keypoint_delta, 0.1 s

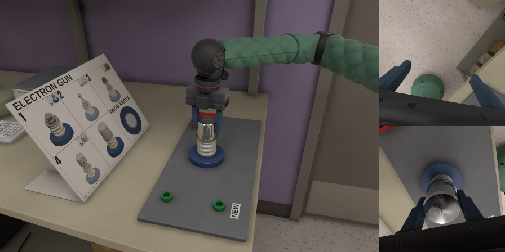R 44 436 761, 0 100 0, 92 0 -38, 56. L -278 243 198, 0 100 0, -10 0 99, 110. Camera 557, -1 49 87, 100 2 0

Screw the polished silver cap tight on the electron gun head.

R500500500485500507518500492 L500500500501499500501500500
